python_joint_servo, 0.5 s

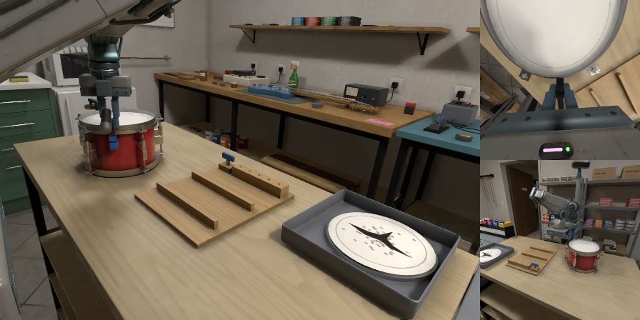R joints 16 60 85 111 -63 75 -153, 421 289 164, 0 0 -100, 90 -44 0, 15. Torso joints 572. Base. Camera 198 -491 381, 60 70 -37, 77 -63 6
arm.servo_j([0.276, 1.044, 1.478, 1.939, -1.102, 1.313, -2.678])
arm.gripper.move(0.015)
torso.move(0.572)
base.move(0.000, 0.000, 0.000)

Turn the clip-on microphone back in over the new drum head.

arm.servo_j([0.287, 1.011, 1.514, 1.917, -1.056, 1.343, -2.622])
arm.gripper.move(0.000)
base.move(0.000, 0.000, 0.001)
